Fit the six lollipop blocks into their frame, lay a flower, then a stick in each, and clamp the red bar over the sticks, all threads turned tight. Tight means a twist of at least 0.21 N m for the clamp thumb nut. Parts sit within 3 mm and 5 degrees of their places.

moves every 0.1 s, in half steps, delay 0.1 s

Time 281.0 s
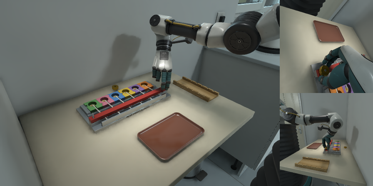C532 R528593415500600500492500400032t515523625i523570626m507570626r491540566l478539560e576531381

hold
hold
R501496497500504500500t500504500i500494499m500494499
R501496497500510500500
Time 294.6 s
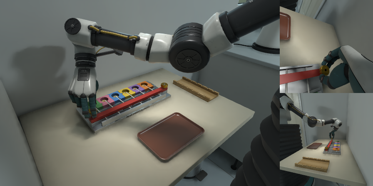C532 R464590364500600501505501400022t515528624i524564625m506565625r490543556l478542550e532536359

hold
R502500498t501516496i498492498m500492497
R502504498t501513497i499494499m500493498
R501506496t501511498i499495499m500494498
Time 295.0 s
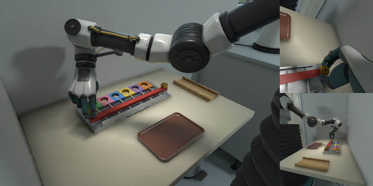C532 R464591364500600501505501400022t515527624i524564625m506565625r490543556l478542550e532535359

R501506496500504500500t501509498m500495498
R502504498500522500500t500508498i499496499m500496498
R502500498500546502500
R502498498500574502500t499508498i499497499m500497499l500500501
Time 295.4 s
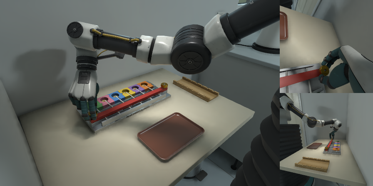C532 R464592364500600501490501401023t516526624i524564625m507565625r490543556l478542550e537539361

R502498500498596502500t499507498r500500501
R500498500498606502500
R500498498498608500500m500497499r500499501l501499501
R500498498500608500500t500506499r500499501l501499501
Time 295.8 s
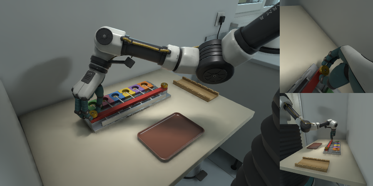C532 R464592364500600500428501431023t515526624i524564625m507565625r490543557l478542551e556549365

R500498498500610502500
R500498498500610502500l500500501
R502498498500610502500i499498500r500500501
R502498498502612500500
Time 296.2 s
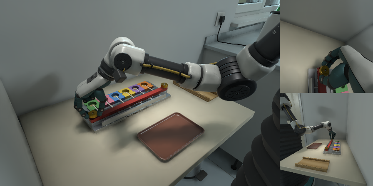C532 R464592363500600499400500500024t515526624i524564625m507565625r490542558l478541553e566558354

R502498500502616500500
R500498500502618500500
R502498500502620500500
R502498498502624498500
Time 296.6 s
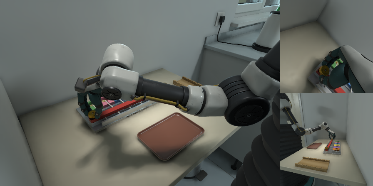C532 R464592364499600500432500574024t515526624i523565626m507565625r490542559l478541553e559560334

R502498498500624498500
R502498498500624500500
R502498498500624500500
R504498497500622498500
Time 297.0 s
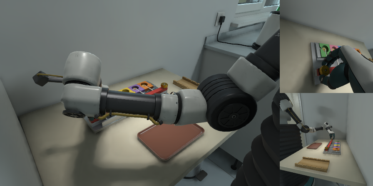C532 R464592364499600500513500599024t514526624i523565626m507566625r490542559l478541553e540551327

R504498497500606498500
R504496497500588498500
R505496497500554498500
hold
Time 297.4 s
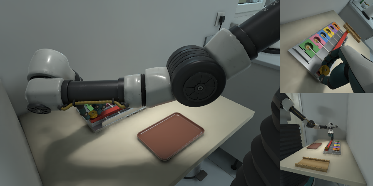C532 R464592364500600501568499574024t514527624i523565626m507566625r490542559l478541553e525537328

hold
hold
R504498497498496500500t501503499i500498499m500498499
R502498498498490500500t500501500i500499500m500499500
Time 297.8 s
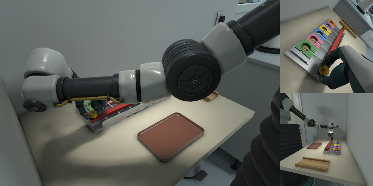C532 R464592364500600501569500573024t515526624i523565626m507566625r490542559l478541553e525536328

R502498498500466500500t499498500i500502500m500502500
R501498496500440500500t499497500i500504500m500504500
R502498498500412500500
R502496500500392502500t500499500
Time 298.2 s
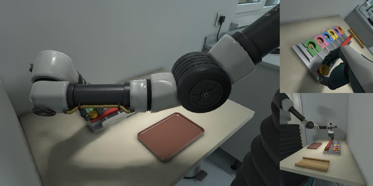C532 R464593363500600500536500593031t515524624i524569626m507569625r490542559l478541553e534546326

R502496500500384502500i500502500r500500501l500500501
R504498499502380500500r500500502l501498503
R502496500502378500500i500501500r500501503
R502498498502378500500r499501503l500500502
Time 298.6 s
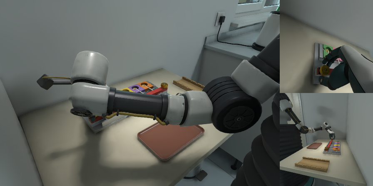C532 R464593364500600500455500589032t515524624i524570626m507570625r490542561l479539555e554558330

R500496498500378502500r500500502l500500502
R502498498500380500500r500500502
R502496498500384500500l500500502
R502496498498386500500i500499500r500499501
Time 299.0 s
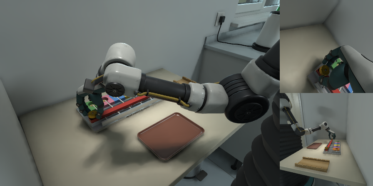C532 R464593364500600501403500526032t515524624i524570626m507570625r490543563l478539557e565560346

R500496498498390500500r500499501l500500502
R502496498498390498500
R502496498498392498500r500499501l501500501
R500496500498392498500
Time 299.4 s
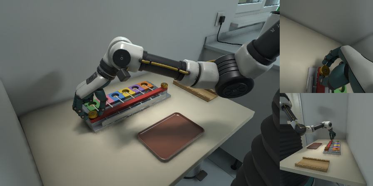C532 R464593363500600501413501451031t515524624i524569626m507570625r490541564l478539559e562553363

R500496500498400500500r500499501
R500494498498412500500r500499501
R502494498498434498500
R504494497498464498500
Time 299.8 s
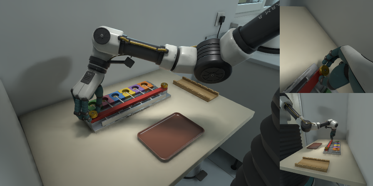C532 R464593363499600500457500410031t515523624i524569626m507570625r490540566l479539559e547545364

hold
R504496499500498500500t500501500
hold
hold
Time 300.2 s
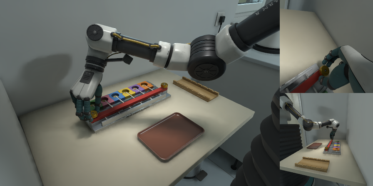C532 R464593363500600500463500407031t515524624i524569626m507570625r490540566l479539559e546544364

hold
hold
R500498498
hold
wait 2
